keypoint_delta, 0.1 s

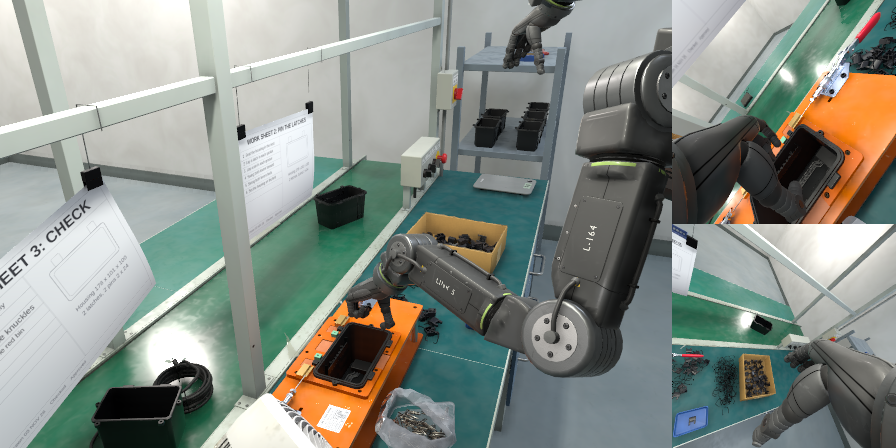R 370 157 1079, 0 100 0, -36 0 93, 81, tips 13 -10 103, 18 89 104, 3 90 105, -11 90 102, -24 88 86. L 44 591 832, -2 100 -7, 79 -3 -61, 32, tips 13 -8 94, 13 -69 92, 5 -37 63, -8 -34 55, -18 -33 50. Camera 1502, -1 41 91, 100 3 0

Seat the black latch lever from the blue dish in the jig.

R500500500500500500500500500 L543498531487501502509500507t500495497i500503499m500500500r500500500l500500500
